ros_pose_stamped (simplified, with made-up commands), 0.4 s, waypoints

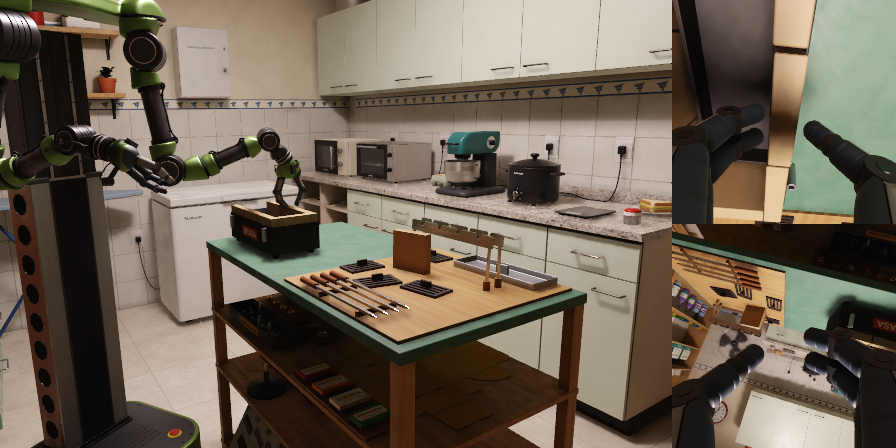R 439 -83 289, 53 59 -60, -84 41 -34, 34, tips 0 -26 146, 12 25 147, -12 25 147. L 420 507 148, 6 -5 -100, 50 87 -2, 32, tips 0 25 145, 12 -24 146, -12 -24 146. Base. Camera 1415 -1019 440, -46 86 -20, 88 47 -2
right_pose: {position: {x: 0.4387, y: -0.0826, z: 0.2886}, orientation: {x: -0.535, y: 0.717, z: 0.088, w: 0.438}}
right_gripper: {position: 0.0337}
right_thumb: {thumb_x: 0.0000, thumb_y: -0.0259, thumb_z: 0.1456}
right_index: {index_x: 0.0115, index_y: 0.0249, index_z: 0.1465}
right_middle: {middle_x: -0.0115, middle_y: 0.0249, middle_z: 0.1466}
left_pose: {position: {x: 0.4203, y: 0.5074, z: 0.1477}, orientation: {x: 0.258, y: 0.965, z: -0.018, w: 0.034}}
left_gripper: {position: 0.0325}
left_thumb: {thumb_x: 0.0000, thumb_y: 0.0253, thumb_z: 0.1448}
left_index: {index_x: 0.0115, index_y: -0.0241, index_z: 0.1464}
left_middle: {middle_x: -0.0115, middle_y: -0.0245, middle_z: 0.1462}
base: {forward: 0.0000, left: 0.0000, turn_left: 0.000}

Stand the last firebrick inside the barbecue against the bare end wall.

right_pose: {position: {x: 0.4383, y: -0.0821, z: 0.2888}, orientation: {x: -0.535, y: 0.719, z: 0.089, w: 0.435}}
right_thumb: {thumb_x: 0.0000, thumb_y: -0.0259, thumb_z: 0.1455}
right_index: {index_x: 0.0115, index_y: 0.0250, index_z: 0.1465}
right_middle: {middle_x: -0.0115, middle_y: 0.0248, middle_z: 0.1469}
left_pose: {position: {x: 0.4954, y: 0.5070, z: 0.1872}, orientation: {x: 0.219, y: 0.972, z: 0.047, w: 0.063}}
left_gripper: {position: 0.0329}
left_thumb: {thumb_x: 0.0000, thumb_y: 0.0246, thumb_z: 0.1447}
left_index: {index_x: 0.0115, index_y: -0.0238, index_z: 0.1463}
left_middle: {middle_x: -0.0115, middle_y: -0.0246, middle_z: 0.1461}
base: {forward: 0.0002, left: 0.0005, turn_left: 0.000}
